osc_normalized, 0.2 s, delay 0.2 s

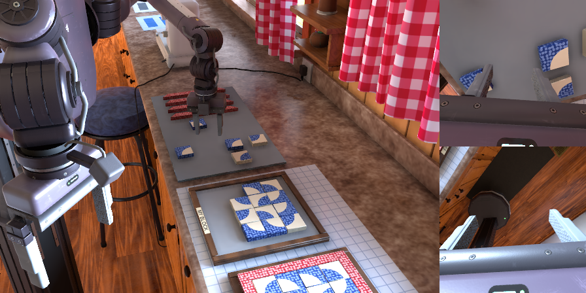R 468 -335 361, 0 0 -100, 0 -100 0, 110. L 248 435 70, 3 1 -100, 96 26 3, 60. Base. Camera 826 -625 762, -39 76 -53, 90 44 -2

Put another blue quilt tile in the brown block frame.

[0.000, 0.000, 0.000, 0.000, 0.000, 0.000, -1.00, -0.165, 0.179, -0.016, -0.008, 0.015, 0.216, -0.08, 0.000, 0.000, 0.000]
